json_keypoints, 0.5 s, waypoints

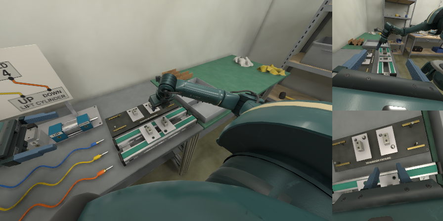R 506 -277 977, 45 -2 -89, -2 -100 1, 47. L 462 111 1115, -12 -99 -7, -98 12 -14, 110. Base. Camera 98 -47 1392, 60 -41 -69, -57 -82 0
{"right": {"points": [452.2, -274.9, 1084.5, 506.5, -243.4, 976.9, 505.2, -310.8, 977.6]}, "left": {"points": [475.6, 229.7, 1123.2, 397.9, 118.9, 1105.9, 525.6, 102.8, 1123.8]}, "base": [0.0, 0.0, 0.000]}

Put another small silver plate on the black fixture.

{"right": {"points": [346.8, -263.7, 1064.1, 422.6, -231.8, 970.5, 421.8, -299.3, 971.1]}, "left": {"points": [475.3, 229.7, 1123.2, 397.7, 118.8, 1105.9, 525.4, 102.7, 1123.8]}}
